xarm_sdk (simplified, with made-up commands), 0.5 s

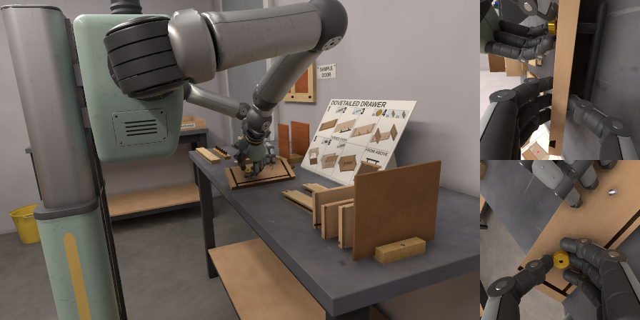R 386 243 859, 1 60 -80, 64 -62 -46, 16, tips 0 -16 144, 23 9 144, 0 17 147, -23 10 145. L 476 287 854, -8 -88 -47, -1 47 -88, 12, tips 0 15 144, 23 -14 146, 0 -14 146, -23 -15 145. Base. Camera 41 -772 1141, 29 93 -22, 95 -32 -7
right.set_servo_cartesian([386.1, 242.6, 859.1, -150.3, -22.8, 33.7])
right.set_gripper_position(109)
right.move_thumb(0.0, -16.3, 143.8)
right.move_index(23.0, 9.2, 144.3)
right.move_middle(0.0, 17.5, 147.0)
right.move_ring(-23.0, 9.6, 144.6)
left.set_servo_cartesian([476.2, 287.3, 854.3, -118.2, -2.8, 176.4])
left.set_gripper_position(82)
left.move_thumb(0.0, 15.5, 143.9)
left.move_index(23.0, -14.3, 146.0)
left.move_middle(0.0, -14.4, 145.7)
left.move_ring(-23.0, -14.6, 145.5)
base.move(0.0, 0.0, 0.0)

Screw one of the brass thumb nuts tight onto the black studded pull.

right.set_servo_cartesian([385.8, 242.8, 859.4, -146.6, 16.0, -23.4])
right.set_gripper_position(9)
right.move_thumb(0.0, -7.1, 140.1)
right.move_index(23.0, 9.0, 143.9)
right.move_middle(0.0, 7.7, 143.8)
right.move_ring(-23.0, 9.5, 143.8)
left.set_servo_cartesian([476.0, 287.4, 854.5, -118.2, -2.8, 176.4])
left.set_gripper_position(0)
left.move_thumb(0.0, -5.9, 133.3)
left.move_index(23.0, -2.9, 141.5)
left.move_middle(0.0, -1.4, 140.0)
left.move_ring(-23.0, -3.6, 141.2)
